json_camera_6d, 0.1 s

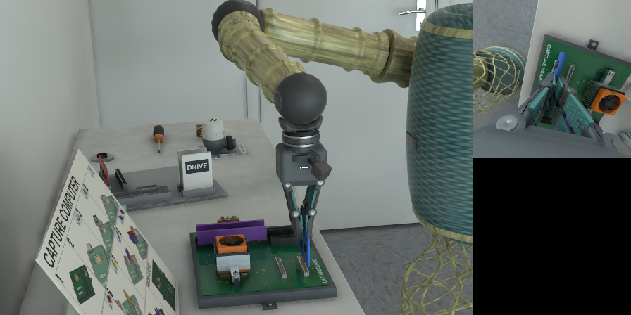R 115 120 1312, 3 95 31, -99 7 -10, 3. Camera 626, -3 -95 -31
{"arm": {"position": [0.115, 0.120, 1.312], "rotation": [0.112, 0.301, -0.947, -0.993, 0.065, -0.097], "gripper": 0.003}}

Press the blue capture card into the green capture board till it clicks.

{"arm": {"position": [0.114, 0.126, 1.312], "rotation": [0.112, 0.301, -0.947, -0.993, 0.065, -0.097], "gripper": 0.000}}
